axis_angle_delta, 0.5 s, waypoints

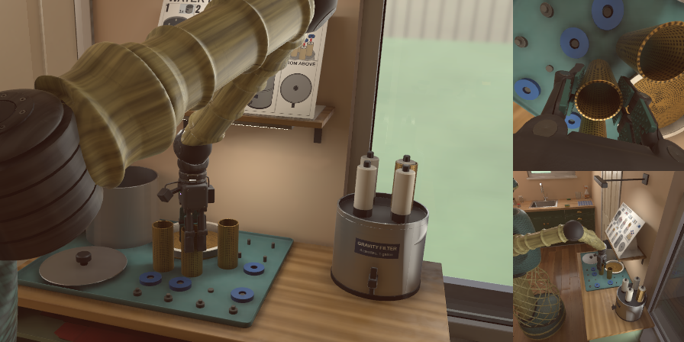R 748 -48 94, 0 0 -100, 78 63 0, 49. Base. Camera -293 -593 631, 89 33 -30, 36 -93 3

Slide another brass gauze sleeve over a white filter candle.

position: -0.4 -0.5 2.7; rotation: -0.07 -0.95 0.29 0.1; gripper: 3.7
base: 0.0 0.0 0.0
